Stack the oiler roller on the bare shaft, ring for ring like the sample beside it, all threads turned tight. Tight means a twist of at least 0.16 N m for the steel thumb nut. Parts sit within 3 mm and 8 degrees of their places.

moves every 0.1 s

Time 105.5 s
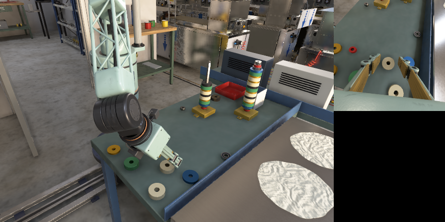C531 R500638395535582545579500438071e451490444

R500523500
R500518500
R500511500
hold
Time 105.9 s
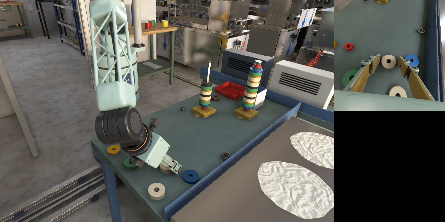C531 R500645395535582546579500438071e451495442

hold
R500500500499500500475
R500500500
hold
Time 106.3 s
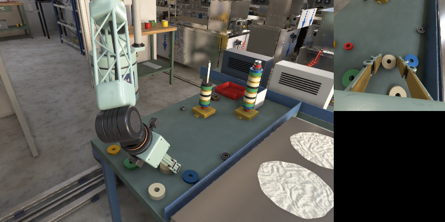C531 R500645395536582545579500438055e451495442

hold
hold
hold
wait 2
R502485503
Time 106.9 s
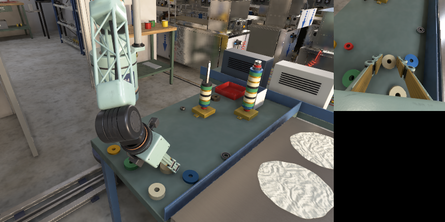C531 R500644396536582545579500438054e451495442

R504470508
R510460521
R516463534
R520466542
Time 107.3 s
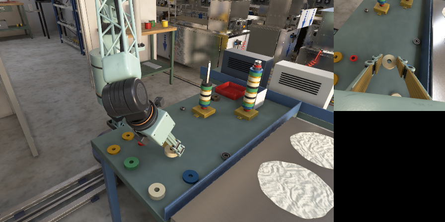C531 R505630406536583543578499438054e453480449

R520466543
R521465544
R521466544
R521466544
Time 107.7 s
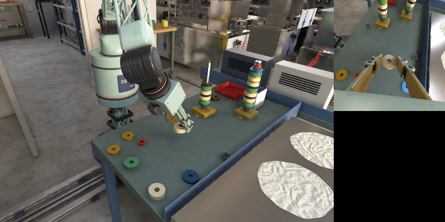C531 R513616423536583543578499438054e458461462

R521467544
R521466544
R521466543
R521466543
